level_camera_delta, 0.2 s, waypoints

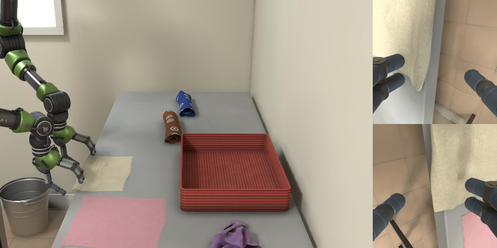R -389 778 1392, 62 79 0, 79 -62 -1, 65, tips 0 -42 146, 12 41 146, -12 41 147. L -389 778 1609, 61 79 0, -79 61 1, 65, tips 0 42 146, 12 -41 147, -12 -41 147. Base. Camera 1587, 0 37 93, 100 0 0

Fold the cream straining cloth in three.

R498505500499500498501t500500500i500500500m500500500 L500506500500500498501t500500500i500500500m500500500 B500500500
